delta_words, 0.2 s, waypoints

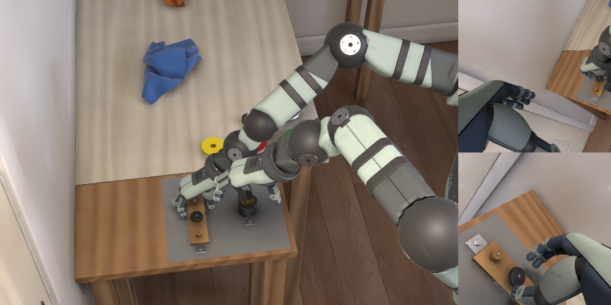R -93 1280 928, -1 100 0, -99 -1 -13, 36, tips 12 15 105, 20 64 105, 5 64 105, -9 34 55. L 17 1009 761, 0 100 0, 97 0 -24, 81, tips 13 10 103, 18 -89 104, 3 -89 105, -11 -90 102. Base. Camera 1327, -1 76 65, 100 2 0

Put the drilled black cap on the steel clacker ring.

R left 2 down 22 cw 1 open 1t500500500i500500500r500500500 L left 1 B500500500
